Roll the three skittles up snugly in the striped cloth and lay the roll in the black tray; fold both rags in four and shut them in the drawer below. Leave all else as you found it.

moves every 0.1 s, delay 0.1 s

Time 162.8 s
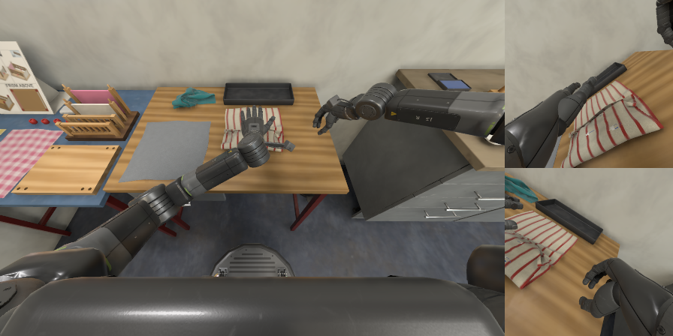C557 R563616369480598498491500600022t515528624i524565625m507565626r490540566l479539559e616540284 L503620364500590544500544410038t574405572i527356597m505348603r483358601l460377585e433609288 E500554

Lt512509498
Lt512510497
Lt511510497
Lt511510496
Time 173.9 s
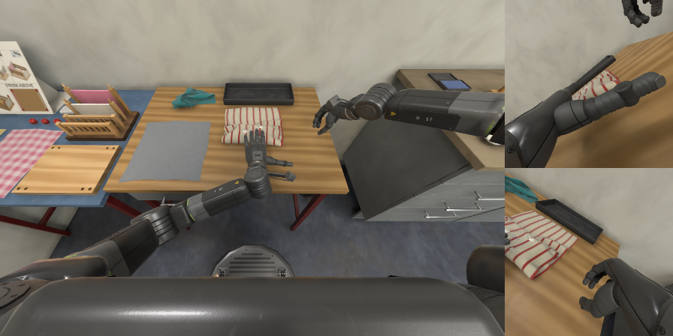C557 R563616369480598498491500600022t515528624i524565625m507565626r490540566l479539559e616540284 L505638351498588547500547412096t623492536i527356597m505348603r483356599l460377585e432618277 E500554

B523500500
B536500501
B541500501
B537500501
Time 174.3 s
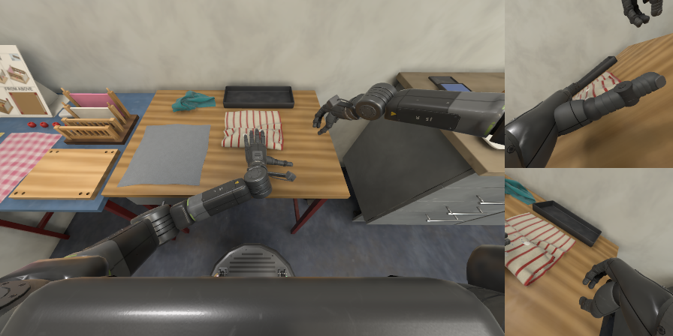C557 R563615370480598499491499600022t515528624i524565625m507565626r490540566l479539559e616540287 L505638352498588548500548412096t623492536i527356597m505348603r483356599l460377585e432618280 E500554

B524500500
hold
hold
hold
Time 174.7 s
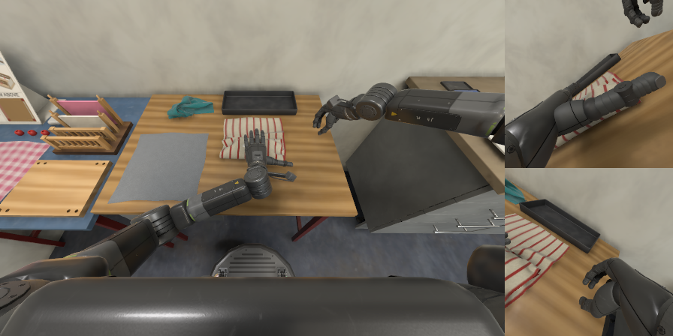C558 R563616367480598497491501600022t515528624i524565625m507565626r490540566l479539559e616539281 L505639349498588547500547412096t623492536i526356597m505348603r483356599l460377585e432617274 E500554

hold
hold
hold
hold
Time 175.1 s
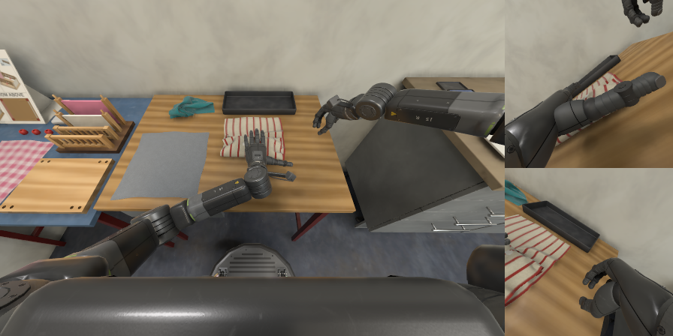C557 R563616369480598498491500600022t515528624i524565625m507565626r490540566l479539559e616540285 L505638352498588547500547412096t623492536i526356597m505348603r483356599l460377585e432618278 E500554

hold
hold
hold
hold
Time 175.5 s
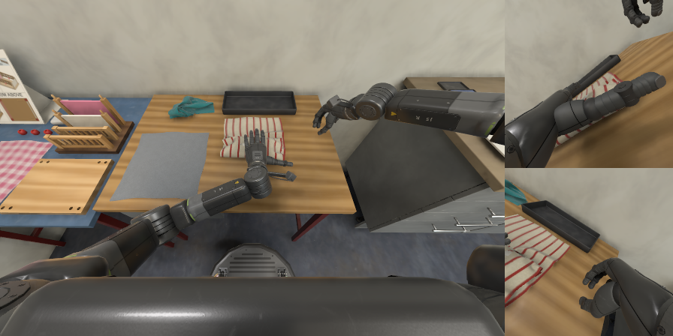C557 R563616369480598498491500600022t515528624i524565625m507565626r490540566l479539559e616540284 L505638351498588547500547412096t623492536i526356597m505348603r483356599l460377585e432618277 E500554

R495499503 L496494504498500500500
R490499506500501499500 L493488509497500499500
R483498510501501499500 L488481516495501499500
R478499513501501498500 L484477521493501498500
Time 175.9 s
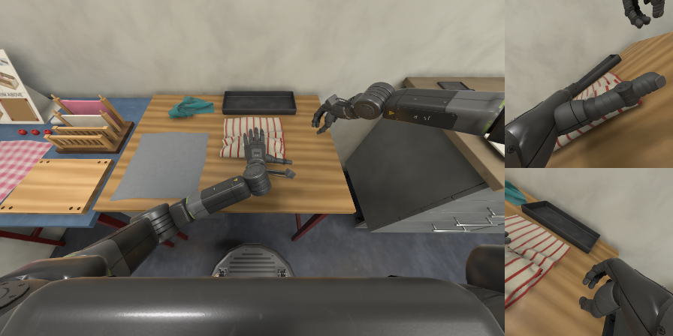C557 R561616370480598498491500600022t515528624i524565625m507565626r490540566l479539559e614540286 L504636353499589545500545411096t623492536i527356597m505348603r483356599l460377585e432617279 E500554

R474499516501501498500 L481475526491501498500
R472500518501502498500 L479476528490501498500
R471500518501502498500 L477481530490501498500e491479522
R471500518501502498500 L476484530490500498500
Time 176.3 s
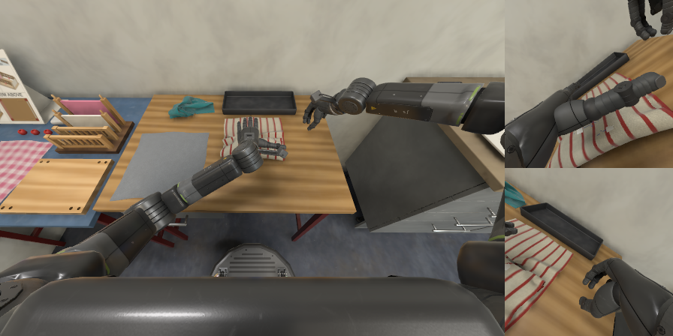C557 R553616376482598499493499600022t515528624i524565625m507565626r490540566l479539559e607540293 L498628362501594535500535406096t623492536i527356597m505348603r483356599l460377585e429611285 E500554

R472500518501502497500 L476487531491500498500
R471501518502502497500 L475489532491500498500
R472502517502502497500 L474490533492500498500
R471503518501502497500 L473491533492500498500
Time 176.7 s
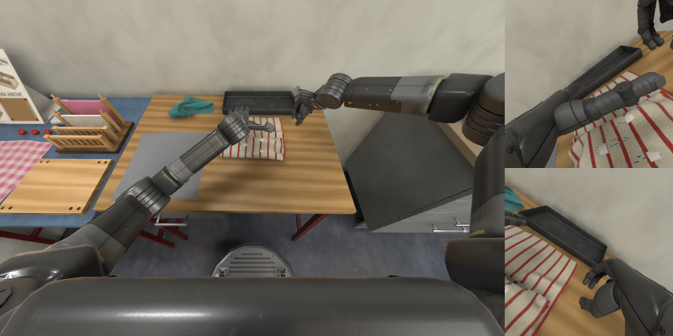C557 R542617383485599501496499600022t515528624i524565625m507565626r490540566l479539559e597541301 L490624373504597523500523403096t623492536i527356597m505348603r483356599l460377585e426604292 E500554

R472504518501502497500 L473492533492500498500
R472504517501502497500 L473493534491500498500
R475504515501502497500 L475495531492500498500
R478504513501502497500 L479496527494501498500
